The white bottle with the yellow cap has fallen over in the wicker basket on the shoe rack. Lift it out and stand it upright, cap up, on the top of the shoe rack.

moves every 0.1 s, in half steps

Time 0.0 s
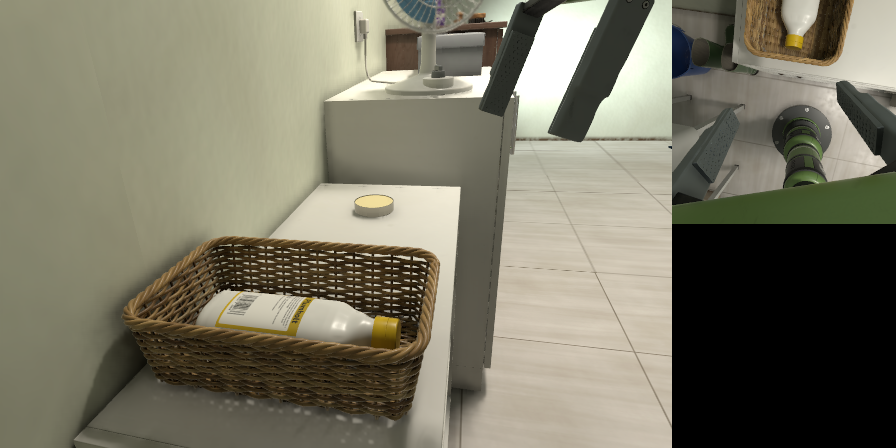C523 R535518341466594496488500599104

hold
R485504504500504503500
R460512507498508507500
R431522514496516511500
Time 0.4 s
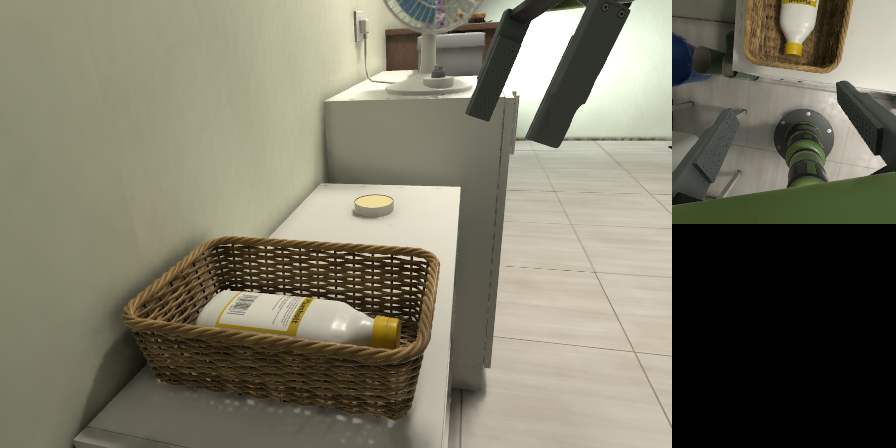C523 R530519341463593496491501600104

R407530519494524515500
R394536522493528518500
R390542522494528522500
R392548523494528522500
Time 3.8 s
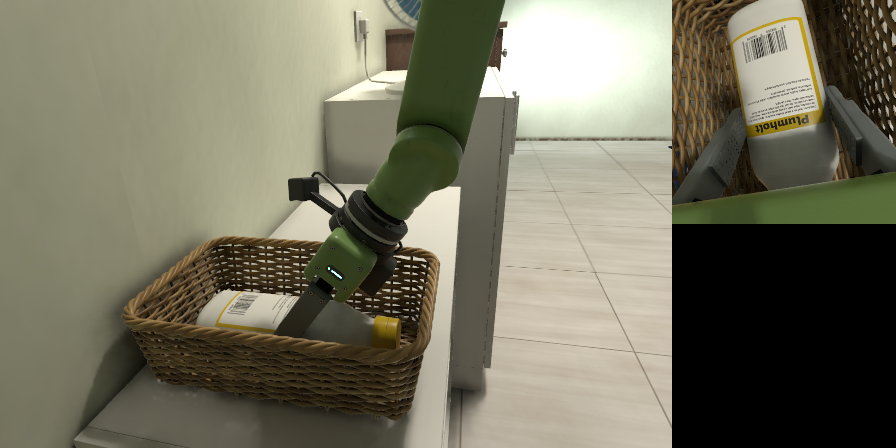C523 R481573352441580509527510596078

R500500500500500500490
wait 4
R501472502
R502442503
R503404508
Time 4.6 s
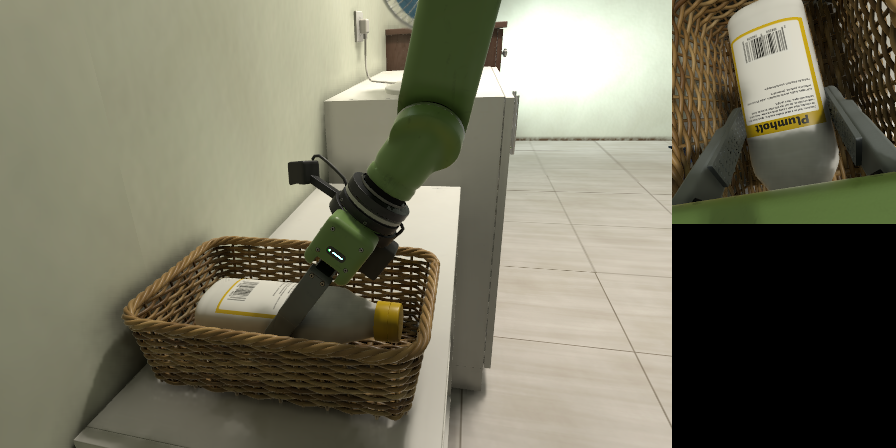C523 R482567353441581509527510596078

R513386510
R518394514
R518418514
R512456509
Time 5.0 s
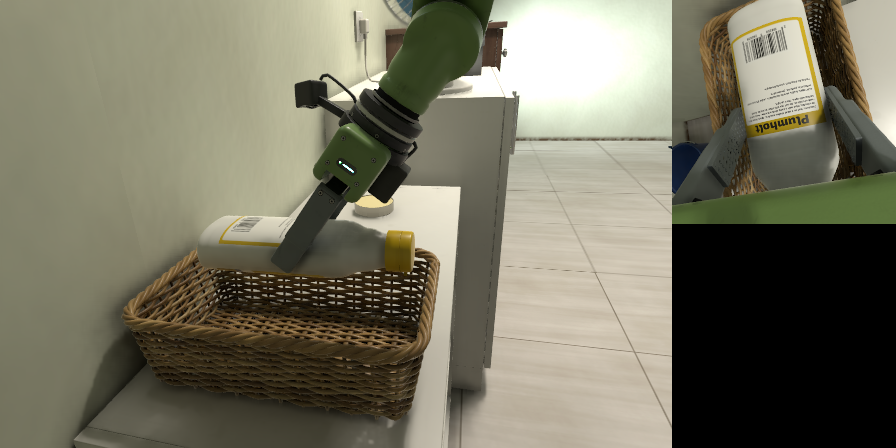C523 R485549355441581509527510596078

hold
R500494500
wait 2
R509486526497510502500
R518476554490520503500
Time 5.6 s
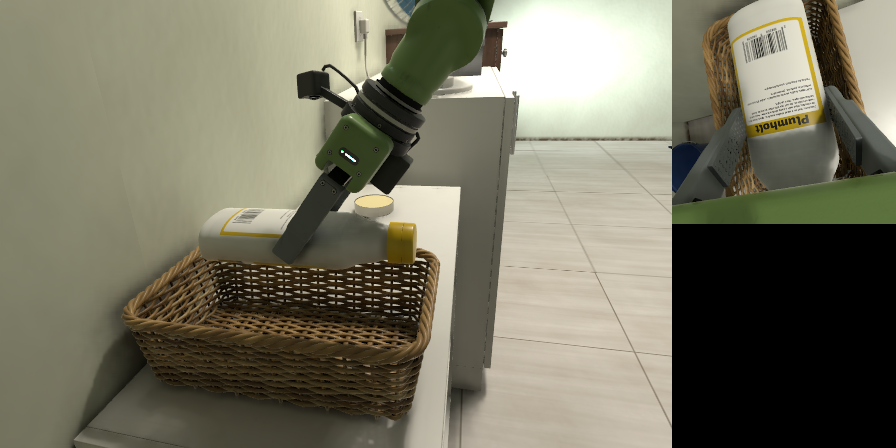C523 R486548356441580509529510595078

R526468578472540509500
R525468581456556515500
R526472578446566518500
R523476570442566519500
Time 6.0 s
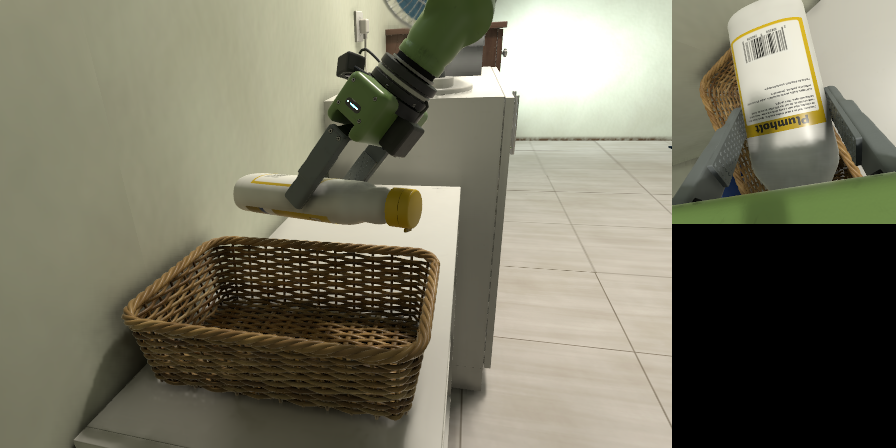C523 R491542372438578509556536575078

R521480564439564518500
R522484563433562517500
R520486560432560516500
R519490558431558514500
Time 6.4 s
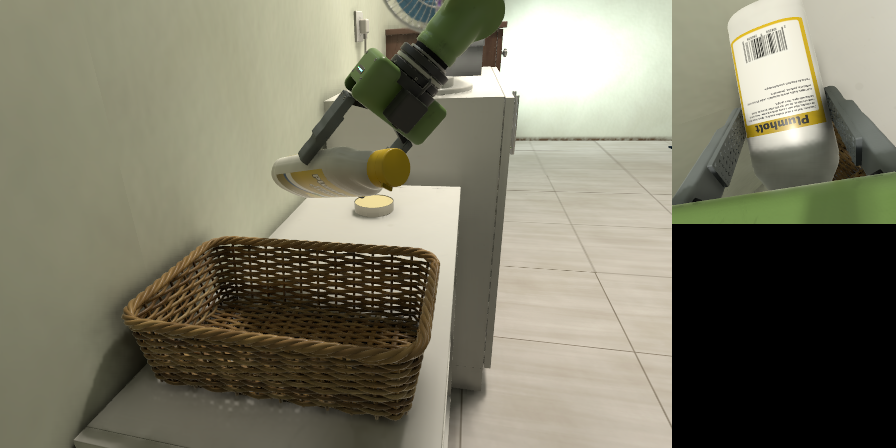C523 R495540384433574502572565524078

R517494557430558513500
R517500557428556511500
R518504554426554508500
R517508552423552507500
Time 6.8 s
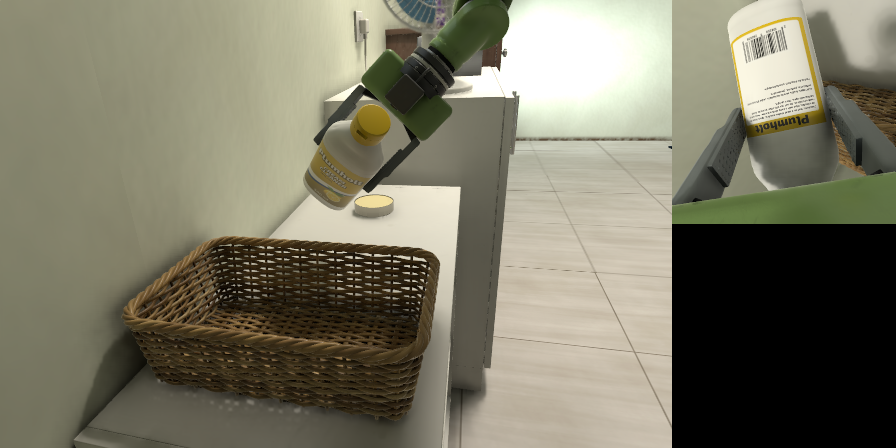C523 R498540395427568494566567464078

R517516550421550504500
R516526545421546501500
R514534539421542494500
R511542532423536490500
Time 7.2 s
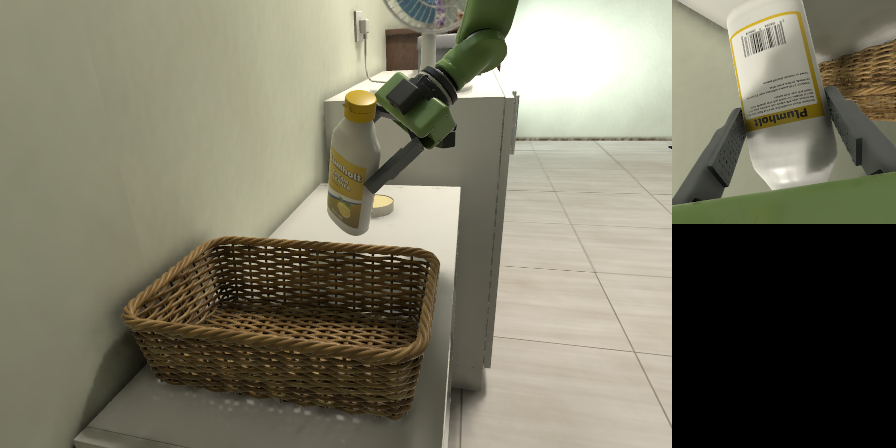C523 R501545404424562481547533418078

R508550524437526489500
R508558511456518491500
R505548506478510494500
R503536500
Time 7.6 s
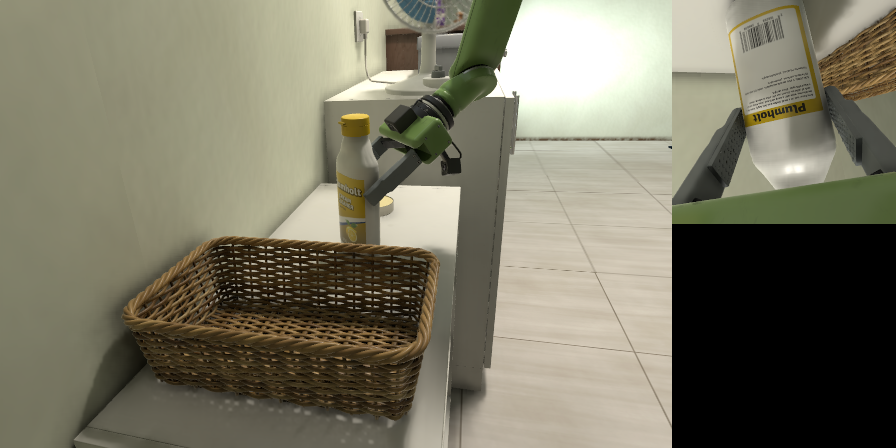C523 R502554407424559472536502407078

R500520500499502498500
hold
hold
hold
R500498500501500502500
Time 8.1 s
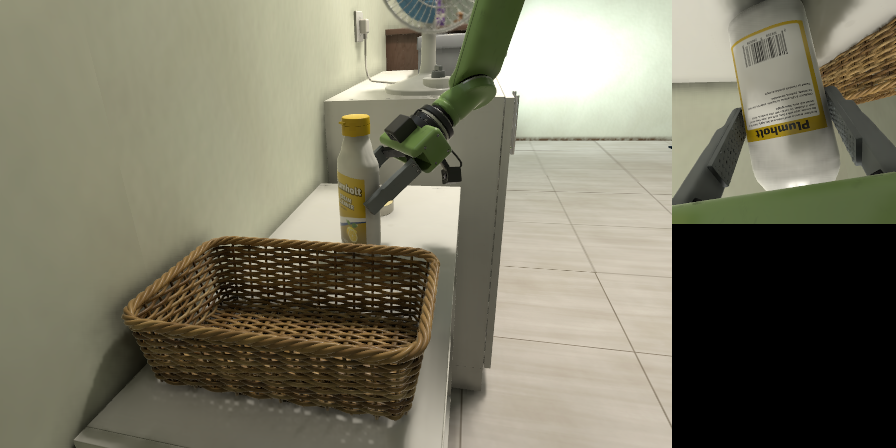C523 R502557408424559472535501406078

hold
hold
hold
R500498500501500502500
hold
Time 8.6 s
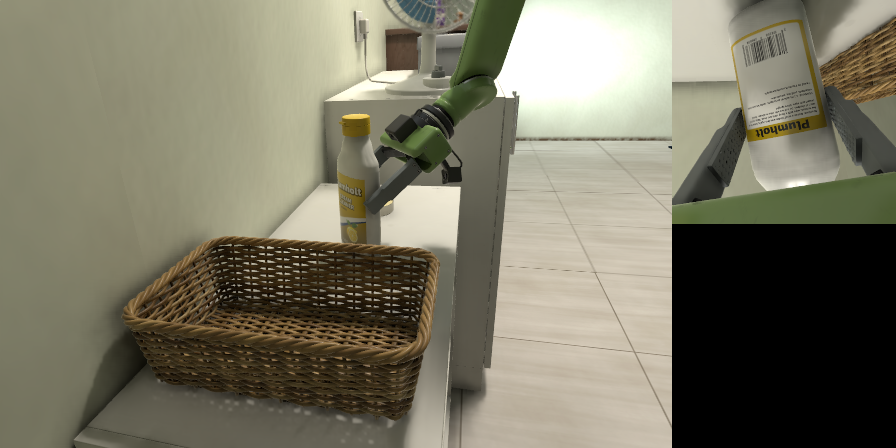C523 R502557407424558472535502406078

hold
hold
R500500500500500500526
hold
hold
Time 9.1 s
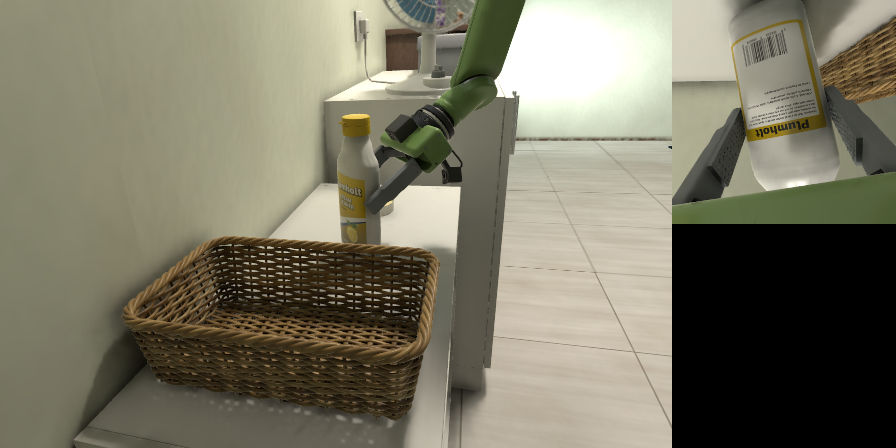C523 R502556407424558472535502406083

R500500500
hold
hold
R504498502499500498500
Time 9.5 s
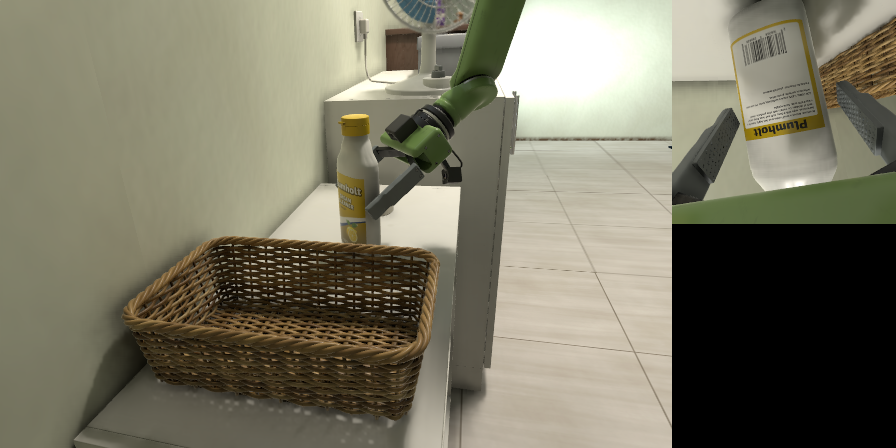C523 R502556407424558472535502406104

R518486507498500497500
R535470514499500496500
R556454521502500489500
R566440525506498481500
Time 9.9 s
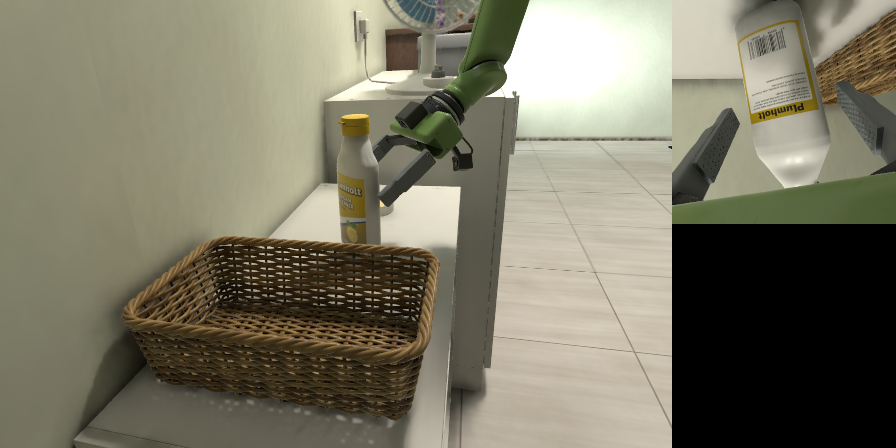C523 R508551410426561472535500406104

R569430526510498473500
R562430523511500472500
R549440519509500476500
R534454512505500484500
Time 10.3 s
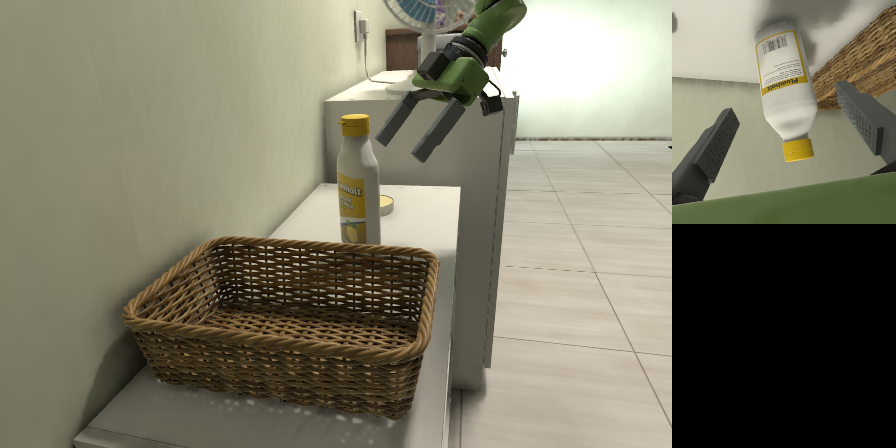C523 R520538415437574477535500406104

R516476505
hold
hold
hold
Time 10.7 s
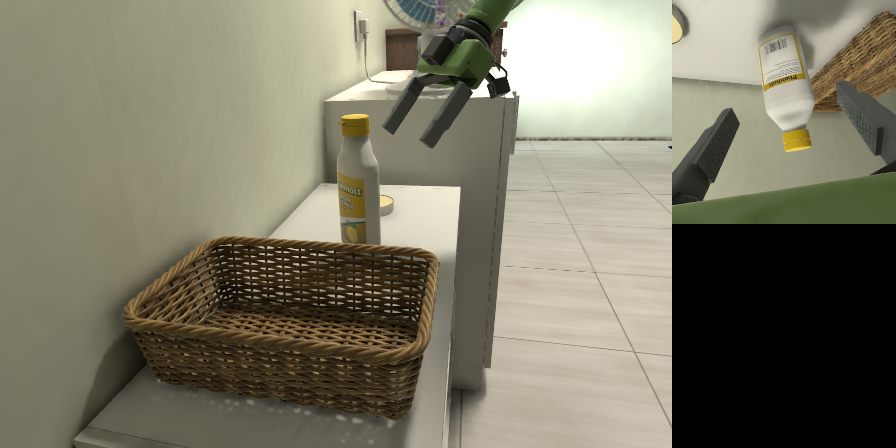C523 R523535415440577477535500407104

hold
hold
hold
hold
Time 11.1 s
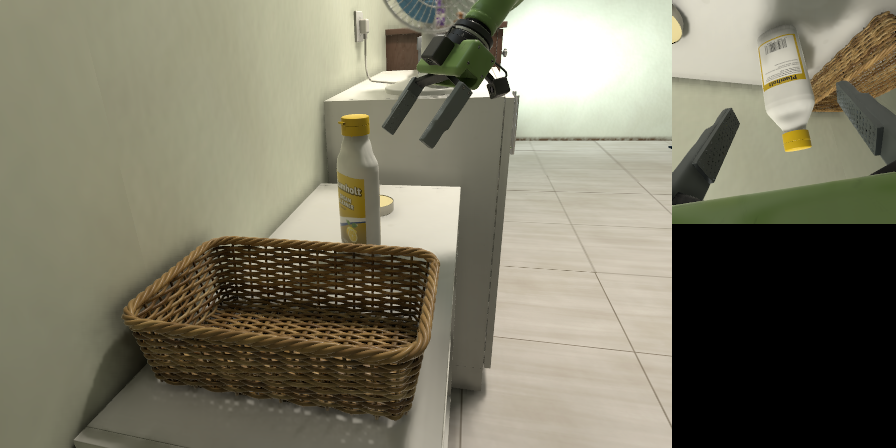C523 R522535415440577477536500407104

hold
hold
hold
hold
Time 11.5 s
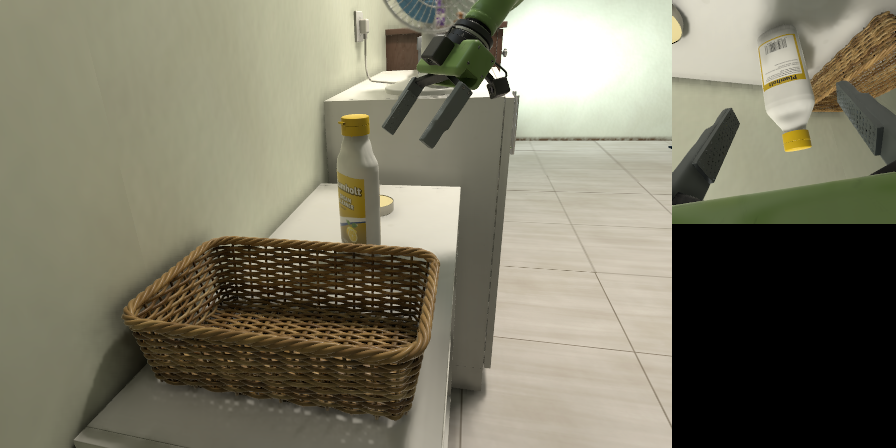C523 R522535415440577477536500407104

done
